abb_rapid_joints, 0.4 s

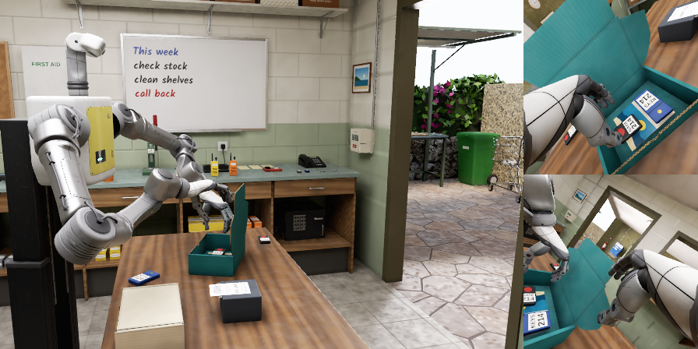R joints 30 48 -67 134 -15 -49 64, 504 -30 256, 43 35 -83, 63 55 55, 79, tips 11 3 134, 25 99 135, 7 99 135, -12 99 131. L joints 41 60 -84 133 8 -67 82, 480 164 127, 0 0 -100, -96 29 0, 62, tips 12 -11 134, 25 -89 136, 6 -89 136, -11 -90 132. Torso joints 866. Base. Camera 686 -1429 619, -2 98 -17, 100 2 0
T_ROB_R: MoveAbsJ [29.5,48.2,-66.6,134.2,-14.5,-48.5,64.0], vmax, fine, tool0;
T_ROB_R: g_MoveTo 79.3;
T_ROB_R: Set_thumb [10.8,3.2,133.9];
T_ROB_R: Set_index [24.7,98.7,135.4];
T_ROB_R: Set_middle [6.8,98.7,135.4];
T_ROB_R: Set_ring [-11.8,99.5,131.3];
T_ROB_L: MoveAbsJ [40.8,60.1,-83.6,133.1,7.9,-66.9,82.1], vmax, fine, tool0;
T_ROB_L: g_MoveTo 61.9;
T_ROB_L: Set_thumb [12.1,-11.2,134.1];
T_ROB_L: Set_index [24.9,-89.2,135.6];
T_ROB_L: Set_middle [6.4,-89.5,135.6];
T_ROB_L: Set_ring [-11.2,-89.8,131.8];
Set_torso [866.1];
Set_base [0.0,0.0,0.0];

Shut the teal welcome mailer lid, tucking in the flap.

T_ROB_R: MoveAbsJ [26.8,38.8,-62.3,129.4,-26.7,-48.1,67.4], vmax, fine, tool0;
T_ROB_R: g_MoveTo 79.1;
T_ROB_R: Set_thumb [10.8,3.0,133.8];
T_ROB_R: Set_index [24.6,98.9,135.4];
T_ROB_R: Set_middle [6.8,98.9,135.5];
T_ROB_R: Set_ring [-11.8,99.6,131.3];
T_ROB_L: MoveAbsJ [43.0,63.3,-86.7,133.9,9.7,-54.0,69.7], vmax, fine, tool0;
T_ROB_L: g_MoveTo 79.0;
T_ROB_L: Set_thumb [11.3,-3.3,134.1];
T_ROB_L: Set_index [24.9,-98.4,135.6];
T_ROB_L: Set_middle [6.4,-98.8,135.7];
T_ROB_L: Set_ring [-11.2,-99.3,131.8];
Set_torso [867.3];
